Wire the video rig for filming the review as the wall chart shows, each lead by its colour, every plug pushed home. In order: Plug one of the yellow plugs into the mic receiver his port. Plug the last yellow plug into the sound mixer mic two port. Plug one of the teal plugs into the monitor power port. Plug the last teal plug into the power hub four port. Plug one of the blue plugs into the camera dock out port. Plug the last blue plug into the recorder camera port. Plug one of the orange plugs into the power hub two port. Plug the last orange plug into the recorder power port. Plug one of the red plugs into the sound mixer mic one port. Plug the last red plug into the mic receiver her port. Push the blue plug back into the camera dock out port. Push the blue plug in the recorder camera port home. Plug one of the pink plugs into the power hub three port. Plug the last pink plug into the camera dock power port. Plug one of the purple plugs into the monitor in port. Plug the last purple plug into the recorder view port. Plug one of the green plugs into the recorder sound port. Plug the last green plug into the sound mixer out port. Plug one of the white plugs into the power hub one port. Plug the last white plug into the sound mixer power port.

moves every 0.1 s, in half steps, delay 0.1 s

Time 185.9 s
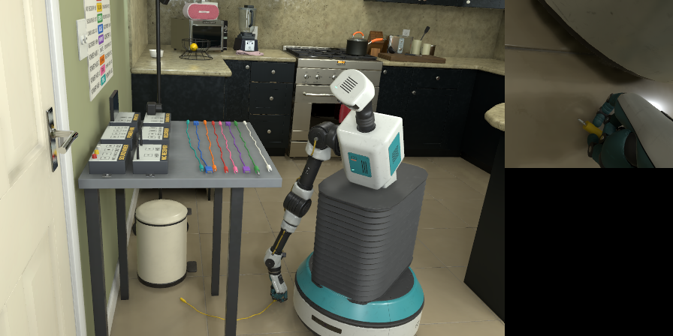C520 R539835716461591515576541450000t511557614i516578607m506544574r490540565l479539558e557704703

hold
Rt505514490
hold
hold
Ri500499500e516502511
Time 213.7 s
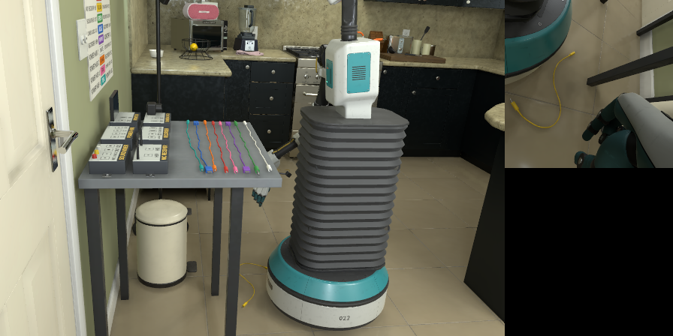C520 R521748793486594530472525407007t515531624i516562626m506544575r490540566l479539560e580635785

R504544499e501548504
R502538499500500500500e504546505
R500536500e506546505
R503542500e501548504
R503544500e501548504
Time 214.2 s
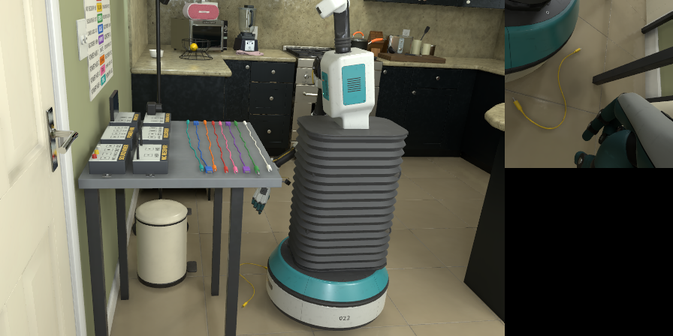C520 R521759793486594530472525407007t515531624i516562626m506544575r490540566l479539560e582647786

R502542499e502548503
R502540499e504548505
R503538500e505546506
R501538502e505546506
R500540500e504548505
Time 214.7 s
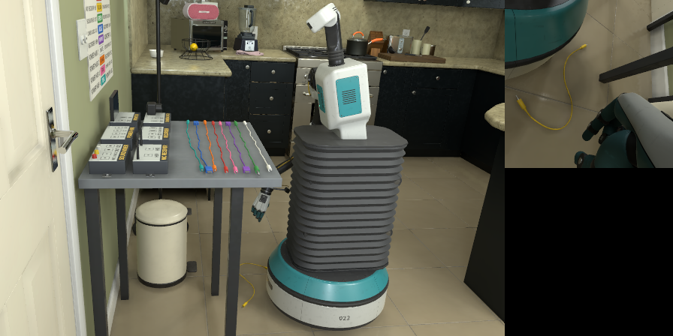C520 R521770793486594530472525407007t515531624i516562626m506544575r490540566l479539560e583658787

R502544499e501550504
R500540497500500500500e505548506
R502538499e505548506
R502542499e504548505
R500542500e502548506
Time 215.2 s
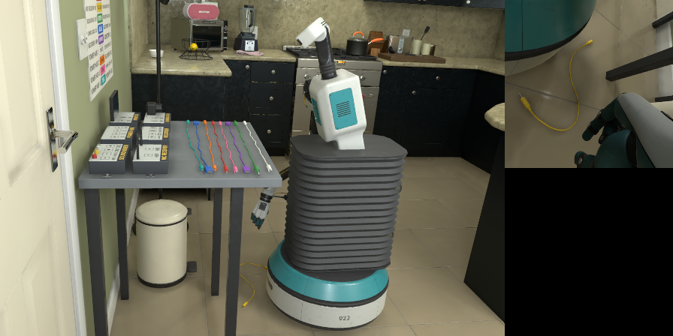C520 R521781793486594530472526407007t515531624i516562626m506544575r490540566l479539560e584670788

R500540500e503548508
R500538500e505548506
R500538500e506548508
R497540500e503550508
R499542498e503550508
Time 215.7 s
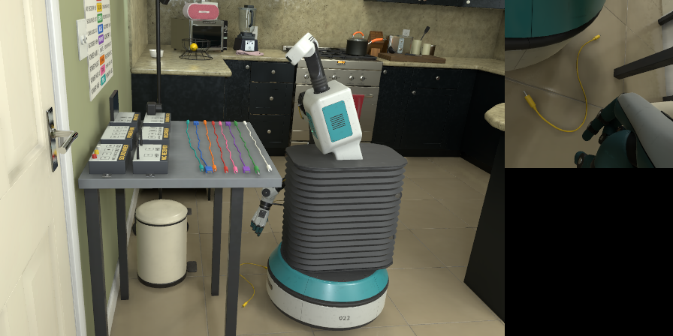C520 R521791793486594530472526407007t515531624i516562626m506544575r490540566l479539560e586682789

R499538498e504548509
R497532500e508546511
R497526500e510542513
R496520498500500503500e506530511
R496512498e501518504
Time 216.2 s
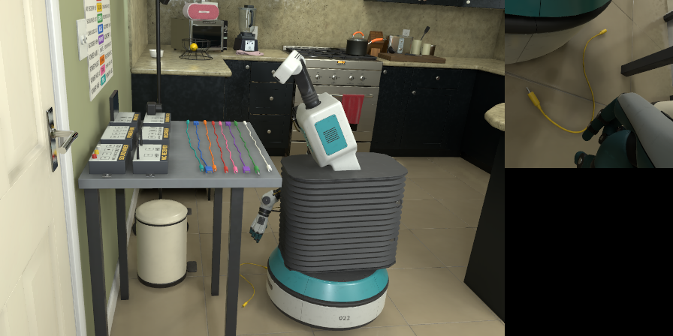C520 R520801793486594530472526407007t515531624i516562626m506544575r490540566l479539560e588693792

R497504500e497508502
R499500498
hold
hold
R503500500
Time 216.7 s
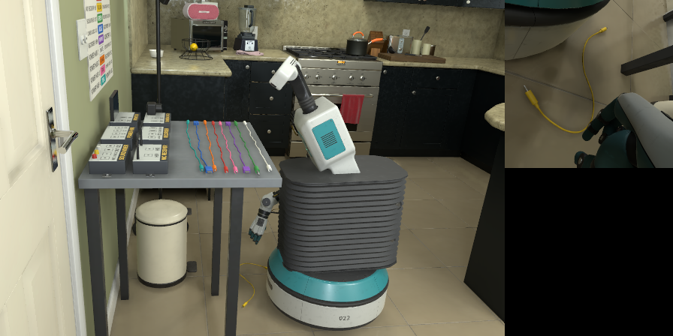C520 R519802792485594530472525407007t515531624i516562626m506544575r490540566l479539560e588696793

hold
R502502499t500502500i500499500
R505518494502496503500
R509538486502492506500
R512554479503490508500
R512560476503488508500
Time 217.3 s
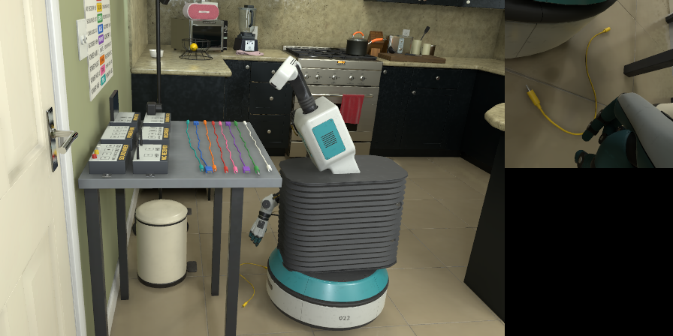C520 R520806791483594530474525407005t515533624i516561626m506544575r490540566l479539560e587697790

R512560476503488508500
R512558479503490508500
R508554484502492506500
R506546491
R502536496501498502500
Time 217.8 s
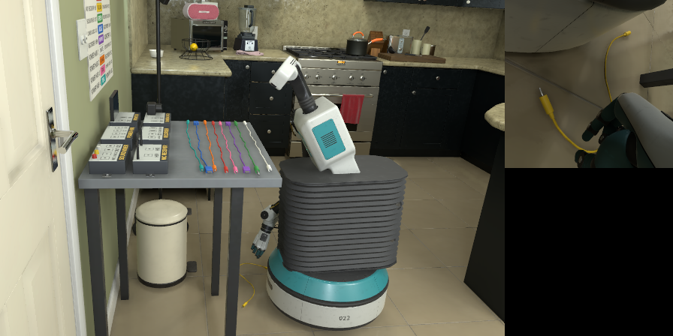C520 R522822786474592531480526405005t515533624i516561626m506544575r490540566l479539560e577703782

R503530498
R502516499
R500504500
hold
hold
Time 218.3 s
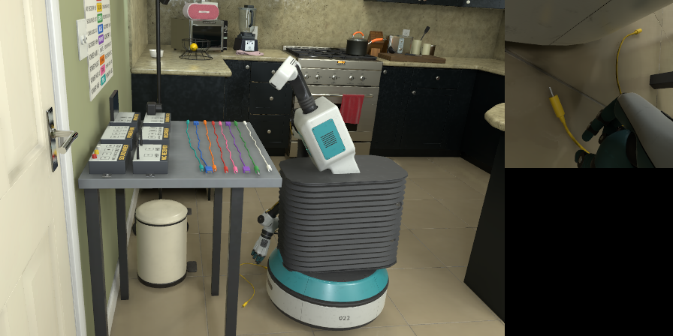C520 R522828786473591531481526405005t515533624i516561626m506544575r490540566l479539560e568704780

hold
hold
hold
R498498501
hold
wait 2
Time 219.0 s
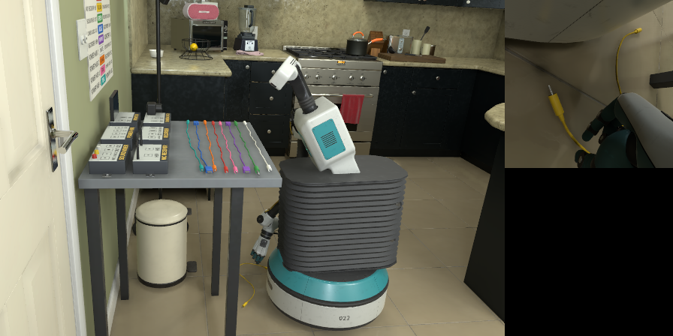C520 R522828786473591531481526405005t515533624i516561626m506544575r490540566l479539560e567704780

B500499501
B501496508
B503491519
B503490523
B502493514
hold
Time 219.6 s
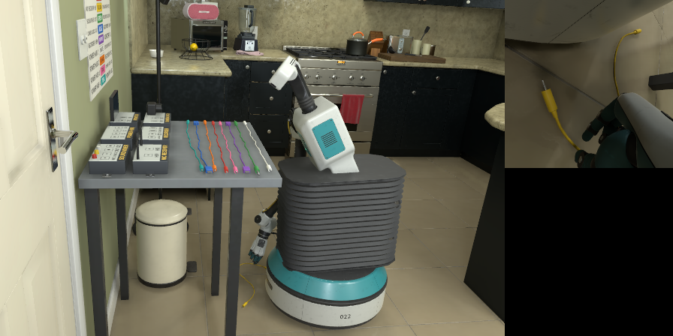C520 R518829785472591529485526405005t515533624i516561626m506544575r490540566l479539560e563704781

hold
hold
hold
R501498502499502498500
R504500502500506497500
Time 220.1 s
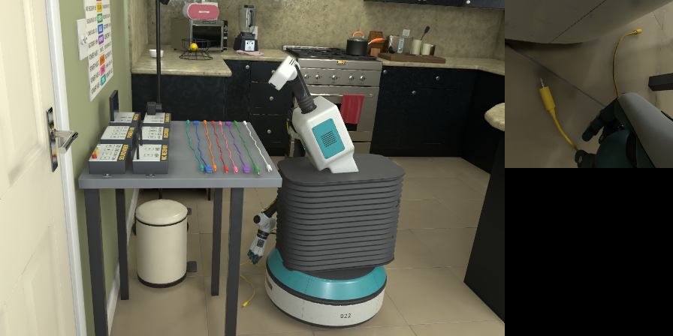C520 R517828785472591529486526405005t515533624i516561626m506544575r490540566l479539560e563704781

R504502502499508496500
R503504500499508496500
R501502502499508496500
R504502502499506496500
R504506502499506496500
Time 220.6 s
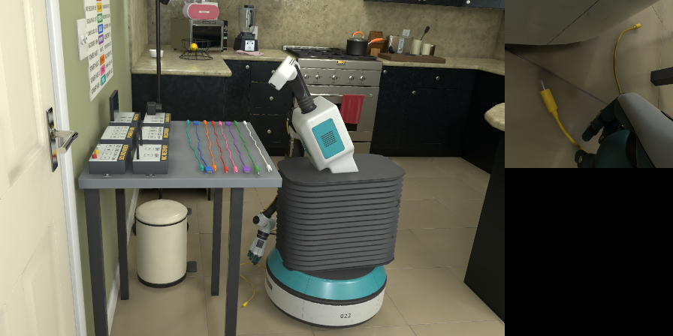C520 R518830786477592530481526405005t515533624i516561626m506544575r490540566l479539560e560705781

R502508503
R500510500
R501508502
R498504501
Ri499501500
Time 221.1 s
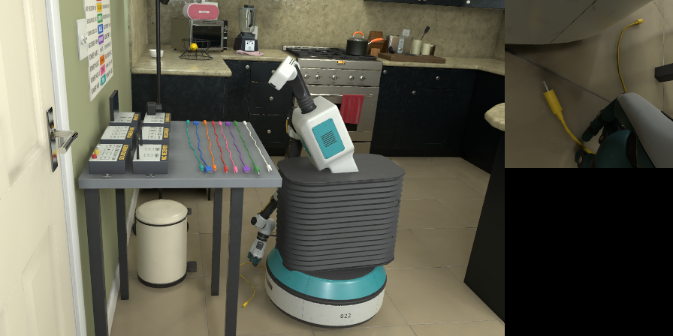C520 R519833785479593530479526406004t515533624i516559625m506544575r490540566l479539560e552705780

R501498504i499503500
hold
Ri499504501
hold
Ri499504502
R502498506i499505502
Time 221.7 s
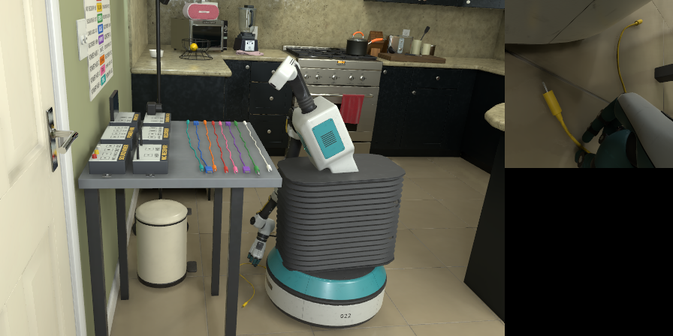C520 R519833785479593530479525406003t515533624i516559625m506544575r490540566l479539560e550705780

R502498509
Ri499506502
R501498512i499507502
hold
Ri499508502
